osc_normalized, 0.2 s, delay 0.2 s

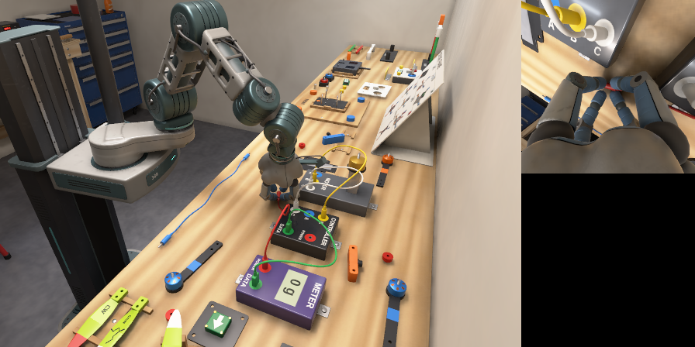R 531 12 23, -9 36 -93, -51 -82 -26, 16, tips 0 -18 158, 18 0 157, 0 17 158, -18 0 158. Base. Camera 677 -719 570, -22 81 -55, 96 26 1

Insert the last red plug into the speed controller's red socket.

[-0.001, -0.002, 0.008, 0.000, 0.000, 0.000, 0.87, 0.000, 0.000, 0.000, 0.000, 0.000, 0.000, 0.000, 0.000, 0.000, 0.000, 0.000, 0.000, 0.000, 0.000, 0.000]
